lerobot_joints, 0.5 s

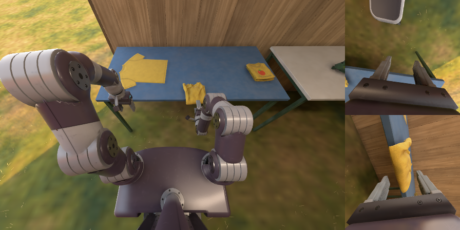R joints 0 46 66 78 1 -91 90, 513 -190 19, 98 -1 -18, 18 0 98, 74. L joints 12 4 20 114 0 42 -13, 367 256 201, 0 0 -100, 0 100 0, 60. Torso joints 691. Base. Head 0 60. Camera 9 0 750, 50 0 -87, 0 -100 0
{"right_j1.pos": -0.3, "right_j2.pos": 46.4, "right_j3.pos": 65.9, "right_j4.pos": 78.5, "right_j5.pos": 0.9, "right_j6.pos": -90.6, "right_j7.pos": 90.0, "right_grip.pos": 78, "left_j1.pos": 12.5, "left_j2.pos": 3.8, "left_j3.pos": 20.1, "left_j4.pos": 114.3, "left_j5.pos": 0.2, "left_j6.pos": 41.6, "left_j7.pos": -12.7, "left_grip.pos": 64, "t1.pos": 691.0, "forward.pos": 0.0, "left.pos": 0.0, "turn_left.pos": 0.0, "pan.pos": 0.0, "tilt.pos": 60.0}

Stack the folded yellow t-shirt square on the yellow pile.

{"right_j1.pos": -0.2, "right_j2.pos": 47.7, "right_j3.pos": 64.4, "right_j4.pos": 76.5, "right_j5.pos": 0.7, "right_j6.pos": -88.5, "right_j7.pos": 89.9, "right_grip.pos": 78, "left_j1.pos": 12.5, "left_j2.pos": 3.8, "left_j3.pos": 20.1, "left_j4.pos": 114.3, "left_j5.pos": 0.2, "left_j6.pos": 41.7, "left_j7.pos": -12.7, "left_grip.pos": 64, "t1.pos": 691.0, "forward.pos": 0.1, "left.pos": -0.1, "turn_left.pos": 0.0, "pan.pos": 0.0, "tilt.pos": 60.0}
